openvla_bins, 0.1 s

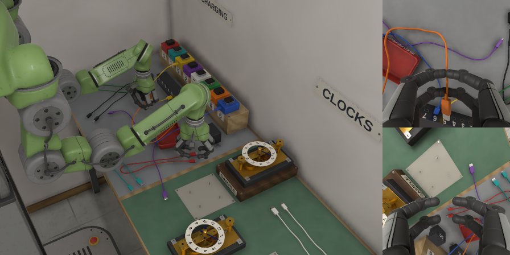R 11 91 1409, 0 73 68, -100 -6 7, 21, tips 18 -18 131, 18 18 131, -18 18 130, -18 -18 130. L -190 -90 1712, -3 76 65, -76 -44 48, 0, tips 19 5 131, 18 -5 133, -18 -5 130, -18 5 129. Base. Camera 1966, -1 -74 -68

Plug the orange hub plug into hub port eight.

128 128 128 128 128 128 42 128 128 128 128 128 128 128 128 128 128 128 128 127 134 142 127 125 125 0 128 128 127 128 129 127 128 129 127 128 127 127 128 128 128
